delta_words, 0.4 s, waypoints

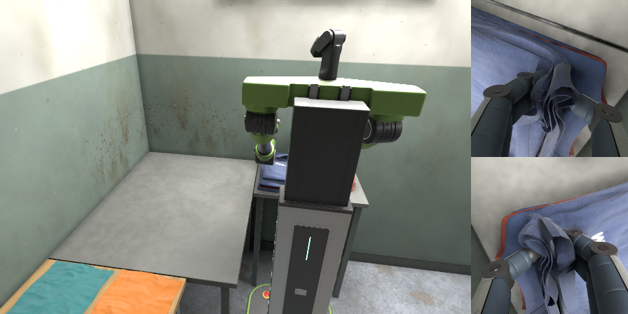R 423 846 1644, -5 94 -34, -21 -34 -92, 2, tips 0 -9 145, 12 10 147, -12 11 148. L 227 847 1658, -4 94 -34, -9 34 94, 4, tips 0 11 144, 12 -10 148, -12 -10 147. Base. Camera 1760, 1 46 89, 100 -2 0

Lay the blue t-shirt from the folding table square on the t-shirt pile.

R left 2 down 1 near 7 tipaway 0 close 2t500531480i500474486m500472485 L left 3 down 1 near 8 tipaway 0 close 4t500471483i500528484m500527486 B500500500
